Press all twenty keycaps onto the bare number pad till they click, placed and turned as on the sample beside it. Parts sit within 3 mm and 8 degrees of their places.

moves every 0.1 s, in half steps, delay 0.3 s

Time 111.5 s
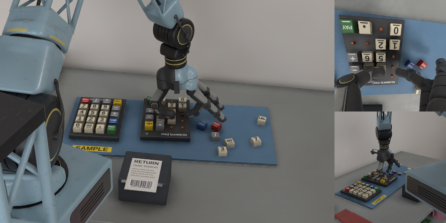C535 R518731576510599499599490496023t500476656i530620661m500522660r470621660e465565536

Rt500495507
R503522500t500495508
R503518500t500491509m500502500
R500498500t500489509m500503500
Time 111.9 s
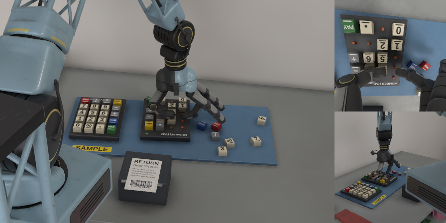C535 R518732576508600500600492496020t500479653i530624657m500522660r470624657e466565536

R501480498499502494500t500487509r500501500
R511476496500510497500t500488507
R530478488500524497500t500493503
R565482480498546499500t500502497
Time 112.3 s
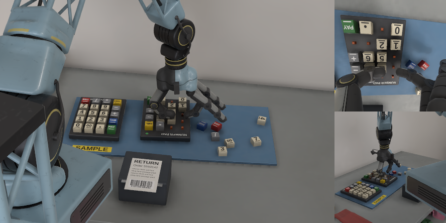C535 R518731576509600500600491496026t500475658i530624657m500524661r470624657e466564536

R592486472500566500500t500505496e514522514
R610492465500578500500t500505496
R617498460500584500500
R618500462500586500500
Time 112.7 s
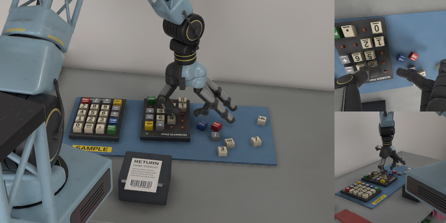C535 R530726572509600496593490465033t500469660i530624657m500525661r470625657e466565536

R618502462500584500500
R614518464500580500500
R604534466501574498500
R577542475501556498500
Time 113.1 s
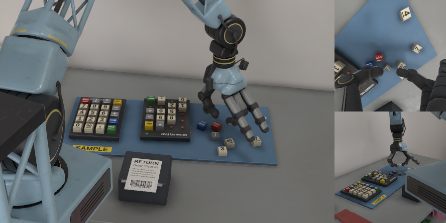C535 R551726565505600492562491422031t500471658i530624657m500525661r470625657e472572539

R549536483501534498500
R522522492501516498500
R507510498
hold
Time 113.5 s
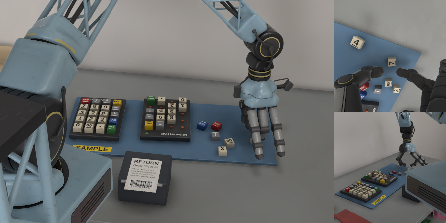C535 R571733558501600491517491402030t500471658i530624657m500525661r470625657e486587543

hold
hold
R501512496500500500500m500498500
R501522493500502500500t500504500m500494500
R501518496
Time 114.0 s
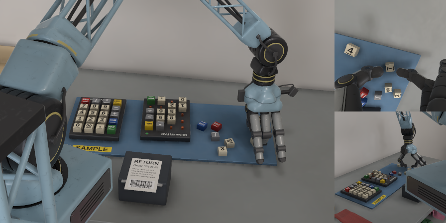C535 R572735558501600491514491401030t500472658i530624657m500525661r470625657e487589543

Rt500505500m500494500
Rm500494499
Rt500504499m500494499
Rt500500499m500495499
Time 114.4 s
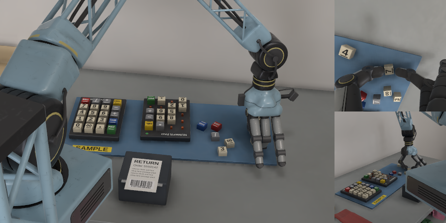C535 R573737557501600491513491401023t500474658i530624657m500520661r470625657e488590543

Rt500502498i500499501m500496498r500499501
Rt500503498i500495505m500495497r500496503
R499494502500498500500t500505498i500493506m500494497r500494505
R492474504500488500500m500493497r500494505
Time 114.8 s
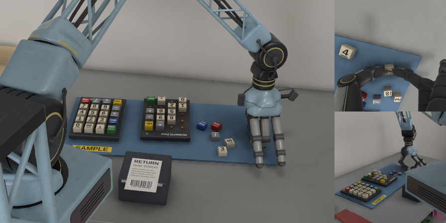C535 R573737557501600491513491401017t500476658i530624657m500517661r470625657e488590543

R482452506500472500500t500505498i500496503m500493497r500492506
R468438511500448500500i500499501m500491496r500492506
R455442515500426500500t500506498r500492505
R445464520498412499500t500507497i500500499m500490495r500493505
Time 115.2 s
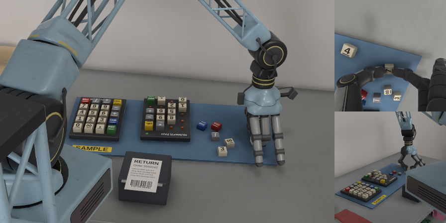C535 R572735558501600491517491402015t500477658i530616664m500516660r470619661e488588542

R440486521498406499500t500508497i500499501m500489495r500493505
R440498521499406502500t500508496i500498501m500488494r500493504
R441500519499406502500
R441500519500404500500t500509496i500500499m500486493r500496502
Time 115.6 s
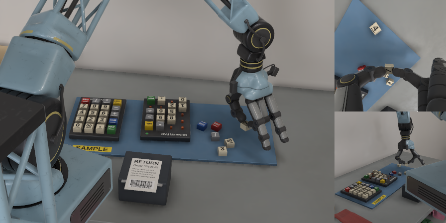C535 R563724561506600493561491421015t500477658i530614666m500515660r470610668e482574537

R440500521500404500500t500509495i500501499m500485492r500494503
R442500520500404500500
R442500520502404501500i500503498r500494503
R442500520502404501500
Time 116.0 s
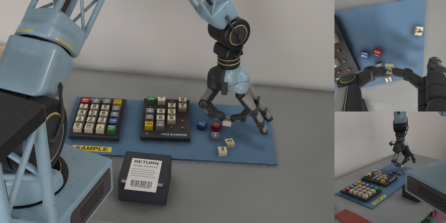C535 R551724565510600498597490480015t500477658i530607671m500515660r470603672e481565531

R441500519502406501500
R442500520500406500500
R444502519499406502500
R445506520500408503500
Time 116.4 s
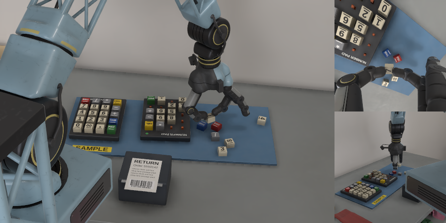C535 R537724571509599506582490556015t500477659i530604673m500515660r470596676e487558522

R452510518502416501500
R463512514502438501500
R475512508500462503500
R489508504500482503500
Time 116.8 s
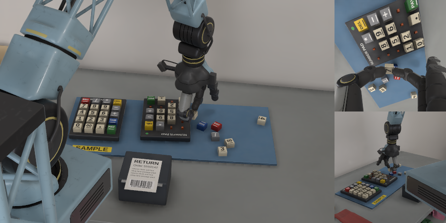C535 R525725575504599510529490595015t500477659i530605672m500515660r470596676e494557517

R497504500
R498502499
hold
hold
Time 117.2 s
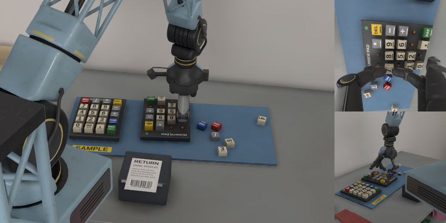C535 R520727577501599510504490599015t500477659i530605672m500515660r470596676e497558516

hold
hold
R503508500
R503516500
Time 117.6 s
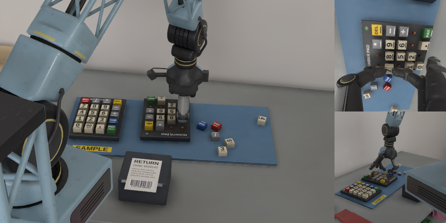C535 R520727577500599511504489599015t500477659i530605672m500515660r470596676e497558516

R503520500
R500514500
R500508500
hold
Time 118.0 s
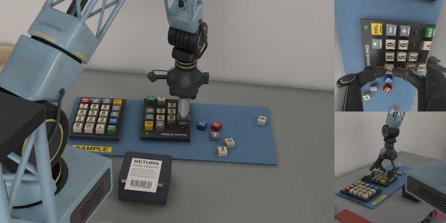C535 R521730577500599510504490599015t500477659i530605672m500515660r470596676e498560517

hold
Rt500505498i500502499m500492497
R500504500t500500501i500501500m500499500
Rt500499500m500501500
hold
Rt500498500m500502500
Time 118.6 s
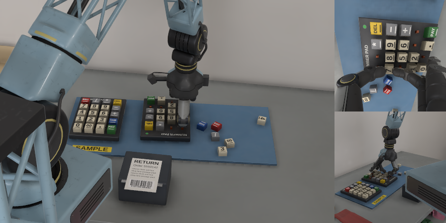C535 R521731577500599511504489599015t500477659i530605672m500515661r470596676e499561518

R501496498t500498500i500502499m500502500r500502499
R500488500t500496500i500505497m500505500r500507497
R500480503t500498499i500508494m500505499r500517490
R500482513t500500499i500507495r500516490
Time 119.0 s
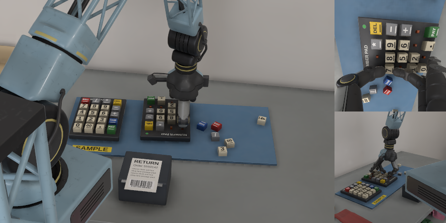C535 R521731577500599511504489599017t500476659i530604673m500517661r470596676e499561518

R501490524i500513490r500516489
R502500530t500502500m500501500r500513490
R501506527i500509493r500510492
R502520514i500505496r500506495
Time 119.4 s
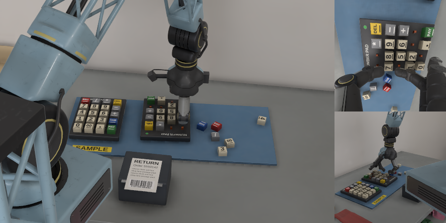C535 R521728578500599511504489599024t500474658i530608670m500521660r470609668e498559517

R500532500i500505496
R501530493i500505496r500502499
R501526496i500505495
R501524498t500497504i500504496
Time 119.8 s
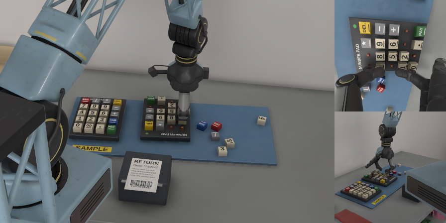C535 R521730583500599510504490599023t500476658i530618663m500522660r470623658e498562520

R500522500t500495506i500504496
Rt500494507i500503497
Rt500493508
R500516503t500489509m500503500
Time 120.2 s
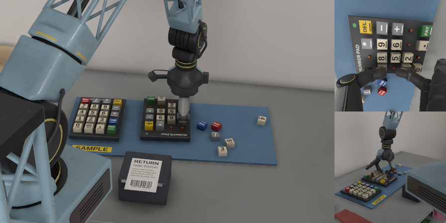C535 R521732581500600509504491599019t500480652i530620661m500522660r470625657e498564521

R500498500t500486510i500503497
R503480497503500500500t500485510i500503497m500503500
R512476489500508500500t500485509i500503497
R526482487497520500500i500507494
R548500482493536502500t500502498
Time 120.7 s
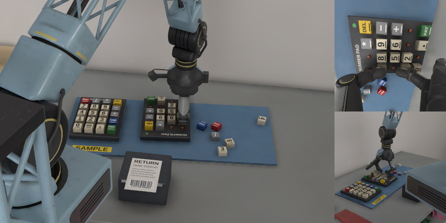C535 R521731582500600509504491599026t500475657i530618662m500524660r470625657e497562520

R563516476490548502500t500507495i500508493
R556530478490544502500i500503497
R538536485493530502500
R518526494497514500500
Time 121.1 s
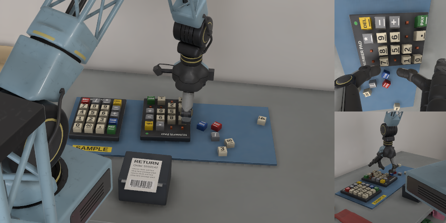C535 R528729578501600506523494597036t500466662i530623658m500526660r470625657e498563520

R507510498
Rt500501499
hold
hold
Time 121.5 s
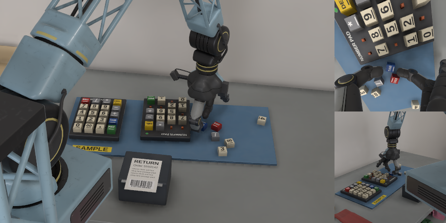C535 R535735576500600502541498591031t500471659i530625657m500526660r470625657e500568523

hold
R500510503t500501500m500498500
R501520506t500504500m500495500
R499518504
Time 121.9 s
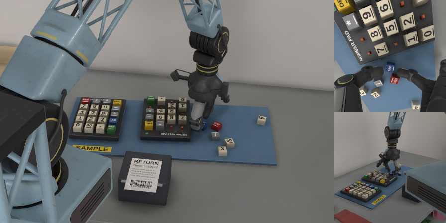C535 R535735576501600502541498591030t500472658i530625657m500526660r470625657e500568523

Rt500504500m500495500
Rt500503500m500495500
R501498498t500503500m500495500
Rt500504500m500495500
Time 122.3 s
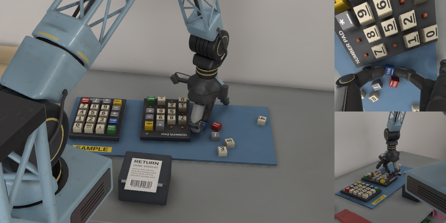C535 R535738576500600502541498591023t500475658i530625657m500521660r470625657e500570525

Rt500500499i500499501m500498499
Rt500502498i500495504m500496497r500497502
R497496500t500503498i500493506m500494497r500496504
R493476502i500492506r500494505
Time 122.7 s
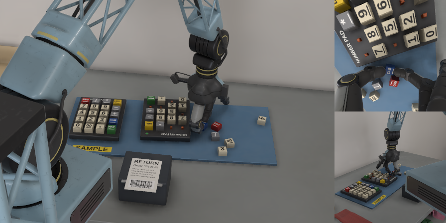C535 R535737576501600502541498591018t500477659i530625657m500518661r470625657e500570524

R484452507500496500500t500504499i500493505r500492506
R458440520500488500500i500494505m500494498r500494505
R430444533500478500500t500505498i500495504m500493497r500494505
R400466548498470499500t500506497i500494504m500492496r500494504
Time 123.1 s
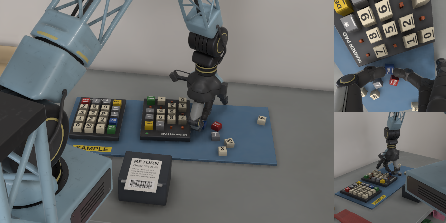C535 R535734577501600502541498591016t500477658i530617663m500516660r470620661e499568524

R384488555498466499500m500491496r500498502
R382506554499466502500t500507497i500495503m500490496r500499500
R397512548499470502500i500495503m500489495r500497502
R427512533500478500500t500508496i500494504m500488494
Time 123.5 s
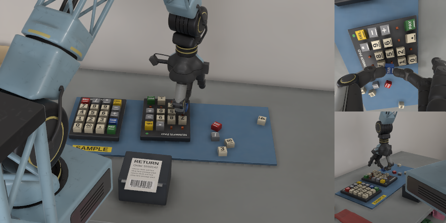C535 R518725584501600502524498597015t500478658i530610668m500516660r470611668e490560523

R454512522500488500500t500509496i500494503m500487494r500494504
R480508509t500509495i500494503m500487493r500495503
R496504502502498501500t500510495i500495502m500486492r500495503
Ri500495502m500485492r500496502
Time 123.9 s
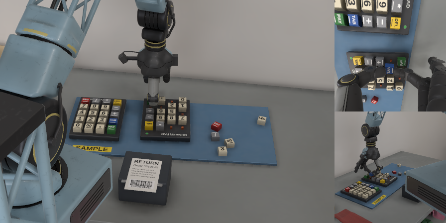C535 R499727593501600501505499600015t500478658i530604672m500516660r470609669e480562529

Ri500496502r500496502
Ri500497502r500496502
Rr500496502
hold
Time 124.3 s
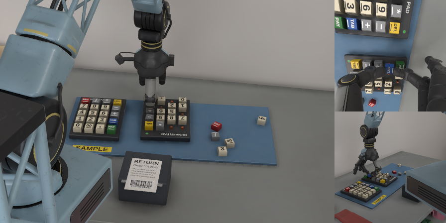C535 R497728594500600502503498600015t500478659i530598675m500516661r470603673e479563530

Ri500499500r500496501
R500502500
R498508499r500497501
R498512499
R498514499
R500514500
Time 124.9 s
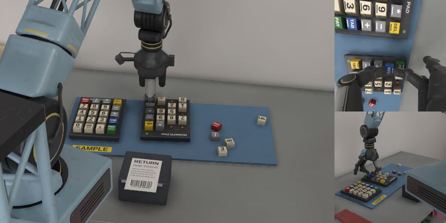C535 R497728594500600502504498600015t500478659i530595676m500516661r470596675e479563530

hold
hold
hold
hold
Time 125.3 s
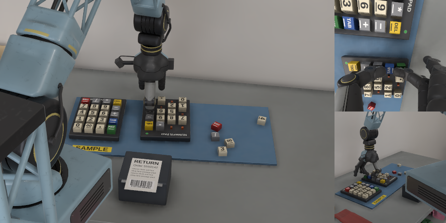C535 R497731594500600502504498600015t500478659i530595676m500516661r470595676e479565532

R500502500t500507496m500489494
Rt500502499m500496498
R500502500t500499500m500501500
hold
Rt500498500m500501500
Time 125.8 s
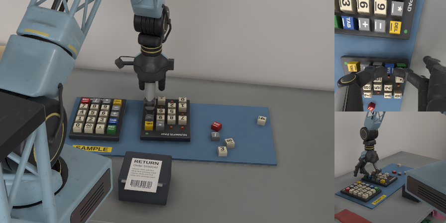C535 R497731594500600502504498600015t500478658i530595676m500516661r470595676e479565532

R500498500m500502500
R500490500t500495500m500504500
R500482500t500495500i500504498m500505500r500504498
R501484511506500499500t500498500i500515492r500515492
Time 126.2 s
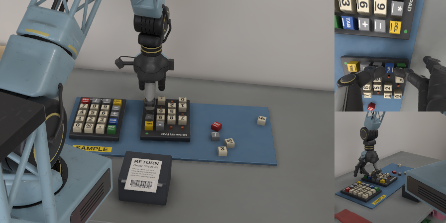C535 R497731594500600502504498600017t500477658i530595676m500517661r470595676e479565532

R501492521510500500500t500501500i500517491r500520488
R501500527513500500500i500516490r500519488
R503506525511500499500i500514490m500500499r500515489
R500520513t500501500i500512491
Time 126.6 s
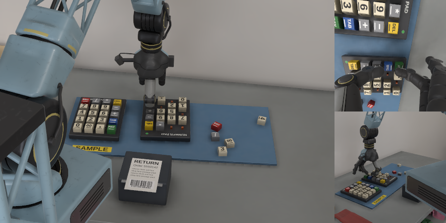C535 R497728595500600504504495600025t500474658i530604672m500522661r470604672e479563531

R499532502r500506495
R499534494i500505496r500504497
R498532496
R498530499
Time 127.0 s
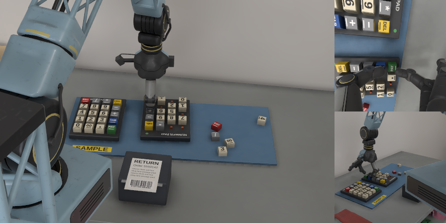C535 R498731599501599510504490599023t500476657i530621660m500522660r470621659e480564531

Rt500497505m500500501
R500528500t500496507
Rt500495507m500500502
R500524500t500491508m500504502
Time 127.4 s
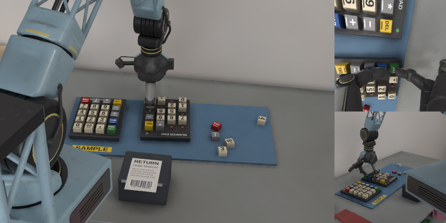C535 R498732599501600509504491600021t500478653i530624657m500522659r470625657e480566532

R500500500t500489509
R501476498504502501500t500488509m500505503
R513470487503512500500t500488508m500502501
R529474474502526501500t500495502
R554482459500550500500t500502497m500499499
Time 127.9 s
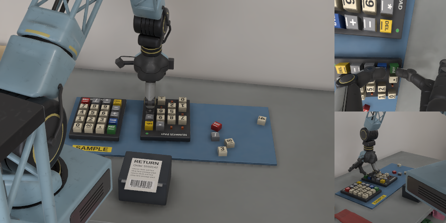C535 R498731599501600509504491600027t500475658i530624657m500525660r470625657e480564531

R578486442497570500500t500505496
R591490429497584500500
R599496428499590502500t500503498
R601500425497590503500
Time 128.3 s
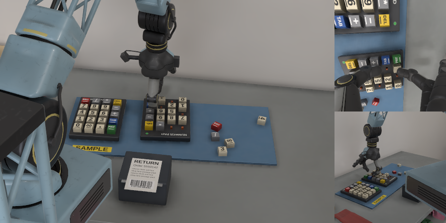C535 R506726592503600509530490595034t500469661i530624657m500526661r470625657e480559527

R600504424496590502500
R596518429496586502500
R587536437499578502500
R567544452499558502500
